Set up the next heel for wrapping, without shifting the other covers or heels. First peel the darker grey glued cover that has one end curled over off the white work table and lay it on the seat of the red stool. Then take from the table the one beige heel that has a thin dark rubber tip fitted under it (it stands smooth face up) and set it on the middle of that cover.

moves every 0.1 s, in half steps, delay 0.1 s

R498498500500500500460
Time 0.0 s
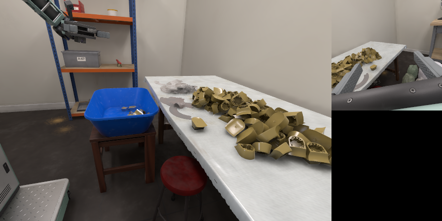C524 R438492401578507438439490422110e364437375

R510506503502500502460
R529520510504500504460
R553536517508500507500
R572548523511500509500
R582554529513502511461
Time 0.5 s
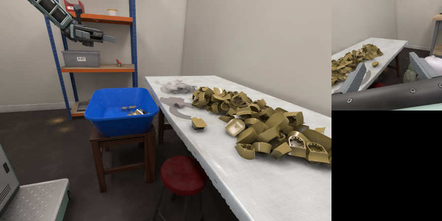C524 R449499404577514438439491422070e369441380

R586556531515502511500
R586556529515500511500
R586558531513498511500
R586558531513500511500
R586556531515500511500
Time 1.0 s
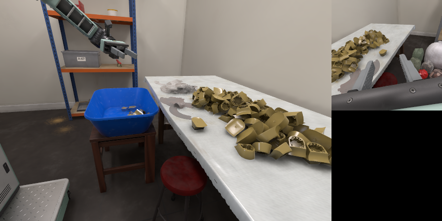C524 R472515413574530439438494422054e384454391

R588558530515500511500
R586558531515500511500
R586558531515500511500
R586556531515500511500
R584556531513500511500
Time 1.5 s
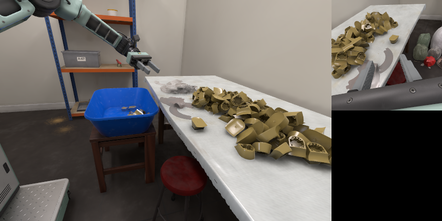C524 R496531421569545443437498422054e403472396

R584560529513500511500
R575566519511498509500
R563568506508498505500
R544560499506500502500
R528550492
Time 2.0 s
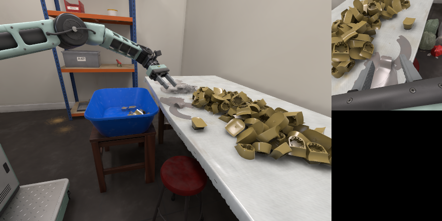C524 R515549425565555447437500422054e419497396

R514532493
R504510498500498500500
hold
hold
hold
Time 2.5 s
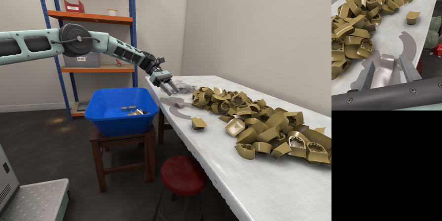C524 R517553424565555448438500422054e421500395

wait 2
R498496500
hold
R498496498
R498496498
hold
R500500498
R511512491
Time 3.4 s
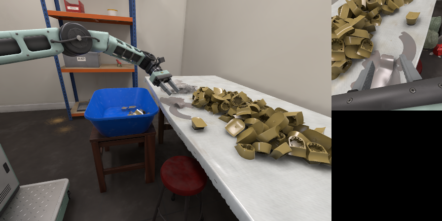C524 R517553424565555448438500422054e421500395

R525522482500498500500
R529528480
R525526482500498500500
R519524487
R513522489
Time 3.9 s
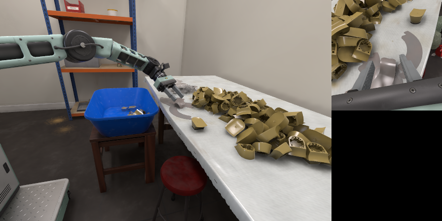C524 R524560419566555449439500421054e425506393

R509520491
R508518493
R504510496
hold
hold
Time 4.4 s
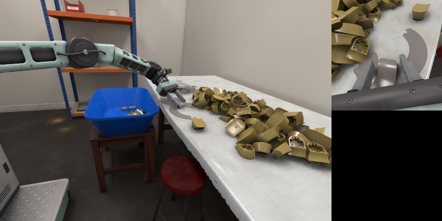C524 R526564418566555449439500421054e426510392

R498498500500500500482
hold
R500498498
hold
hold
hold
hold
hold
hold
hold
hold
R498498500
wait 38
R498492500
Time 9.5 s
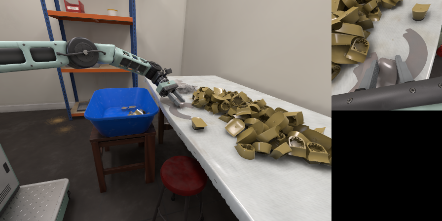C524 R526564418566555449439500421036e426510392

R494474504
R489456509
R487446513
R485444513
R483442511
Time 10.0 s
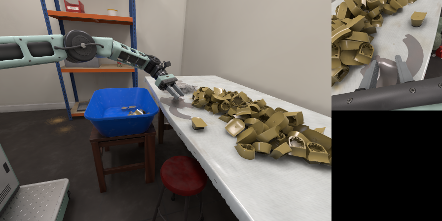C524 R523554420566555449439500421036e424503393

R476436506
R468428498500498500500
R459432491500494500500
R457454479500488500500
R456478465500482500500
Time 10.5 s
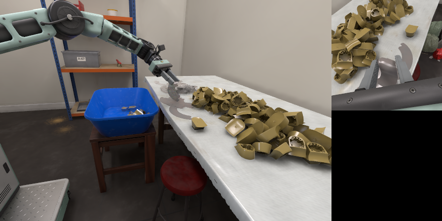C524 R515538419568555452443500418036e415479392

R453490459500480500500
R447496449500474500500
R442502440500470500500
R436512432500466502500e443416456
R435524428500464502500
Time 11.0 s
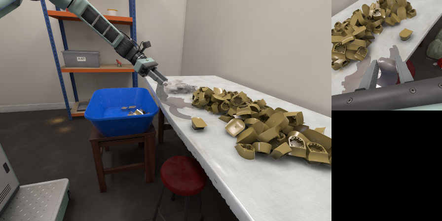C524 R501538405579555472466500406036e399453382

R452548433500470502500
R472576442498474502500
R493598454498480502500e531532518
R506604468500486502500
R514604473500488500500
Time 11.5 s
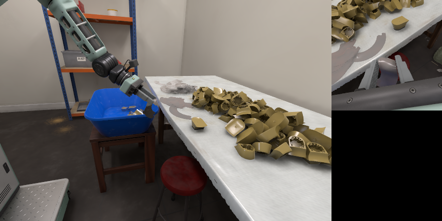C524 R495559391582556490488500401036e401455383

R516602475500488500500
R516604473502488500500
R518602475502488500500
R525600482500490500500
R534594492500492500500
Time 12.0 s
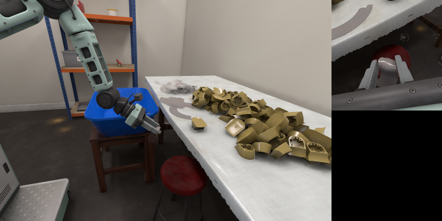C524 R500587384583556498498500400036e422474383

R544588501
R553578509
R547564513
R535544512e514556507
R520524507e506534506
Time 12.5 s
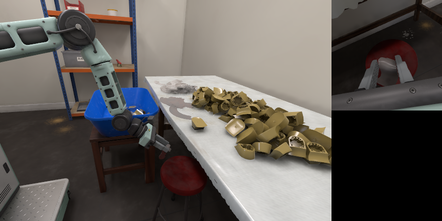C524 R513607386583556500500500400036e431496383

Re502512502
hold
hold
R506520498
R514544495
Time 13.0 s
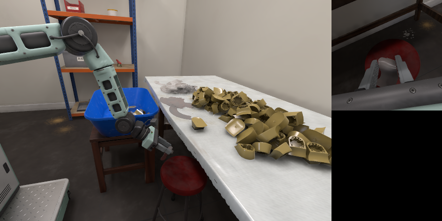C524 R514610386583556500500500400036e432499384

R520560493
R522564495
R524562492
R525556490
R529540488
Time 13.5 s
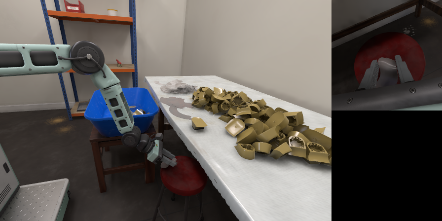C524 R521629384583556500500500400036e437517381

R533524486
R537514484
R537510486
R539510483
R537510484
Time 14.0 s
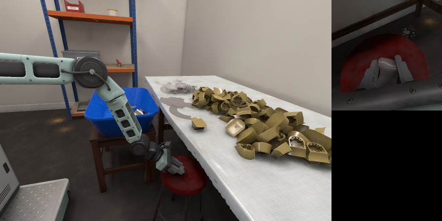C524 R531633380583556500500500400036e440526375

R535510484
R533506488
R518504493
R506498498
hold
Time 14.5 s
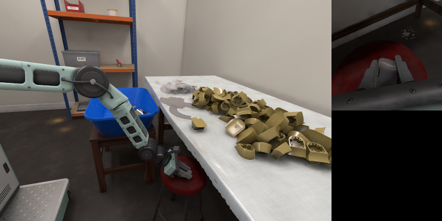C524 R538635377583556500500500400036e442531371

hold
R498498500500500500520
hold
hold
hold
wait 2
